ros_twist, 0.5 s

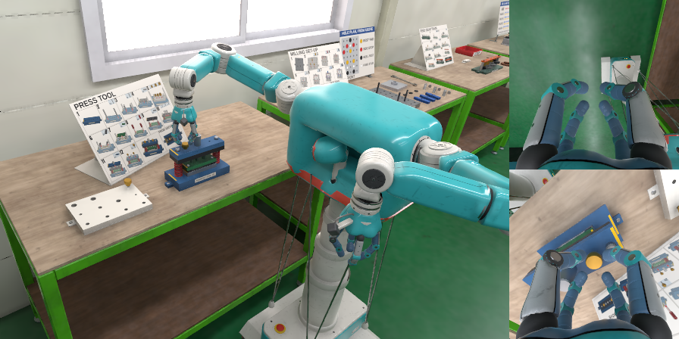R 380 -430 167, 0 1 -100, 23 -97 -1, 34, tips 0 -23 123, 24 0 123, 0 24 123, -22 0 123. L 401 290 213, 2 0 -100, 67 -74 1, 26, tips 0 20 123, 19 0 123, 0 -19 123, -19 0 123. Base. Camera 997 606 801, -57 -63 -53, -76 64 7

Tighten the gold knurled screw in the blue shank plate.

right_twist: {linear: {x: 0.000, y: 0.000, z: -0.004}, angular: {x: 0.00, y: -0.01, z: 1.74}}
right_gripper: {position: 0.033}
right_thumb: {thumb_x: 0.000, thumb_y: 0.000, thumb_z: 0.000}
right_index: {index_x: 0.000, index_y: 0.000, index_z: 0.000}
right_middle: {middle_x: 0.000, middle_y: -0.002, middle_z: 0.000}
right_ring: {ring_x: 0.000, ring_y: 0.000, ring_z: 0.000}
left_twist: {linear: {x: 0.000, y: 0.000, z: 0.000}, angular: {x: 0.00, y: 0.00, z: 0.00}}
left_gripper: {position: 0.026}
left_thumb: {thumb_x: 0.000, thumb_y: 0.000, thumb_z: 0.000}
left_index: {index_x: 0.000, index_y: 0.000, index_z: 0.000}
left_middle: {middle_x: 0.000, middle_y: 0.000, middle_z: 0.000}
left_ring: {ring_x: 0.000, ring_y: 0.000, ring_z: 0.000}
cmd_vel: {linear: {x: 0.000, y: 0.000}, angular: {z: 0.000}}
